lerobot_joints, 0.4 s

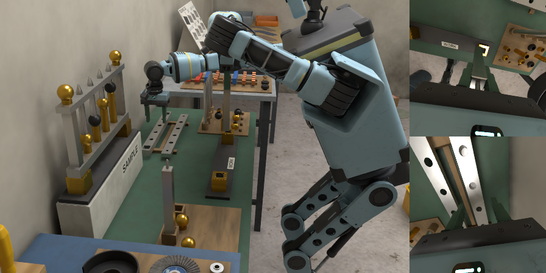R joints 105 8 -80 35 76 -86 -65, 680 -166 73, 0 -1 -100, 100 1 0, 58. L joints 140 -5 -97 90 -66 82 -87, 384 -111 256, -1 0 -100, 2 -100 0, 25. Torso joints 406. Base. Camera 264 1279 718, 13 -89 -44, -99 -15 0
{"right_j1.pos": 105.4, "right_j2.pos": 8.3, "right_j3.pos": -79.5, "right_j4.pos": 34.6, "right_j5.pos": 76.0, "right_j6.pos": -85.9, "right_j7.pos": -64.7, "right_grip.pos": 53, "left_j1.pos": 140.1, "left_j2.pos": -4.8, "left_j3.pos": -97.1, "left_j4.pos": 90.2, "left_j5.pos": -66.0, "left_j6.pos": 81.6, "left_j7.pos": -87.4, "left_grip.pos": 23, "t1.pos": 406.5, "forward.pos": 0.0, "left.pos": 0.0, "turn_left.pos": 0.0}

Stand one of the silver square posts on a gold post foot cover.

{"right_j1.pos": 105.4, "right_j2.pos": 8.4, "right_j3.pos": -79.5, "right_j4.pos": 34.8, "right_j5.pos": 75.9, "right_j6.pos": -85.9, "right_j7.pos": -64.6, "right_grip.pos": 53, "left_j1.pos": 140.2, "left_j2.pos": -9.1, "left_j3.pos": -96.8, "left_j4.pos": 85.8, "left_j5.pos": -65.6, "left_j6.pos": 81.7, "left_j7.pos": -87.4, "left_grip.pos": 0, "t1.pos": 406.6, "forward.pos": 0.0, "left.pos": 0.1, "turn_left.pos": 0.0}
